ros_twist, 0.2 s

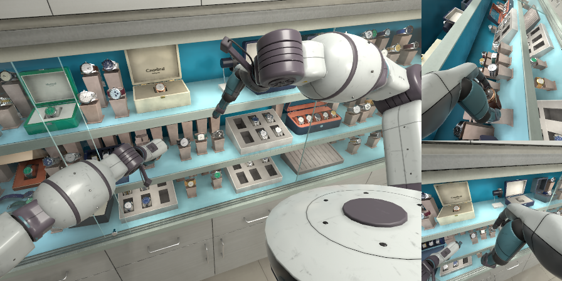R 569 16 1487, 37 43 -82, 83 -55 8, 53, tips 21 8 154, 21 108 155, 8 55 93. L 812 240 1167, 65 12 -75, -46 85 -26, 37, tips 22 -19 153, 22 -97 155, 9 -55 79. Camera 13 215 1768, 79 -23 -57, -30 -95 -4

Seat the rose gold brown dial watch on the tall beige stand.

right_twist: {linear: {x: 0.000, y: 0.000, z: 0.000}, angular: {x: 0.00, y: 0.00, z: 0.00}}
right_gripper: {position: 0.053}
right_thumb: {thumb_x: 0.000, thumb_y: 0.000, thumb_z: 0.000}
right_index: {index_x: 0.000, index_y: 0.000, index_z: 0.000}
right_middle: {middle_x: 0.000, middle_y: 0.000, middle_z: 0.000}
left_twist: {linear: {x: -0.011, y: 0.029, z: 0.054}, angular: {x: 0.31, y: -0.53, z: -0.32}}
left_gripper: {position: 0.022}
left_thumb: {thumb_x: 0.000, thumb_y: 0.000, thumb_z: 0.000}
left_index: {index_x: 0.000, index_y: 0.000, index_z: 0.000}
left_middle: {middle_x: 0.000, middle_y: 0.000, middle_z: 0.000}
